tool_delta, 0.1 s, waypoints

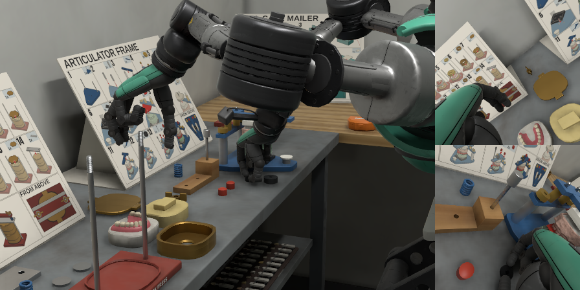R 63 479 1438, 0 100 0, -34 0 94, 8, tips 18 30 107, 18 61 108, 6 45 63, -10 42 56, -22 41 51. L -125 305 1150, 0 100 0, 92 0 -39, 73, tips 15 -3 125, 24 -91 126, 6 -91 125, -10 -40 66, -22 -39 60. Base. Camera 479, 0 27 96, 100 1 0

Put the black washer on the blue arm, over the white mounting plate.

R498503457500500500492t500505497i501494497m500500500r499501499l500500500 L500500501500501499501t500500500i500500500m500499500r500500500l500500500 B500500500
